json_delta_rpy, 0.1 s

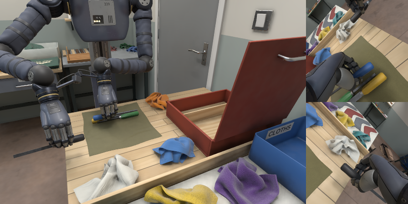R 595 -250 902, 0 0 -100, 98 20 0, 17, tips 16 32 124, 21 65 125, 4 63 125, -13 62 122, -27 62 109. L 413 -91 858, -14 2 -99, -98 12 14, 17, tips 14 -31 124, 20 -64 125, 4 -63 125, -13 -62 122, -27 -62 109. Base. Camera 1165 -195 1304, -81 37 -46, 41 91 1

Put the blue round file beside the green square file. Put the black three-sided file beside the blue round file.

{"right": {"grip": 0.02}, "left": {"position": {"x": -0.3, "y": -0.7, "z": -2.7}, "rotation": {"roll": 0.0, "pitch": 0.3, "yaw": 0.3}, "grip": 0.02}}
